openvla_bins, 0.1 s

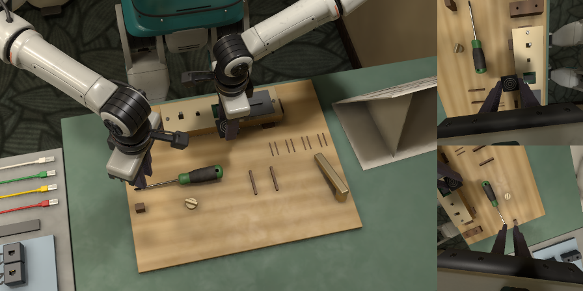R -151 63 1031, -3 45 89, -33 84 -43, 18. L 20 -47 1176, -2 46 89, -25 -86 44, 45. Base. Camera 1904, 3 -45 -89

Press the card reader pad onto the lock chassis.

128 128 128 128 128 128 35 125 117 133 128 129 130 71 128 128 128
